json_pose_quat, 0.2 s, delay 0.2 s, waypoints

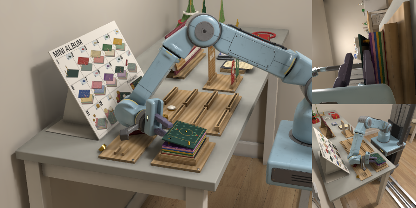R 444 346 60, -81 59 -3, 7 6 -100, 23. Camera 22 1585 683, 32 -87 -38, -94 -34 -2
{"arm": {"position": [0.444, 0.346, 0.060], "rotation": [0.636, -0.624, -0.352, 0.288], "gripper": 0.023}}

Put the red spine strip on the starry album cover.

{"arm": {"position": [0.445, 0.346, 0.061], "rotation": [0.638, -0.621, -0.355, 0.286], "gripper": 0.038}}
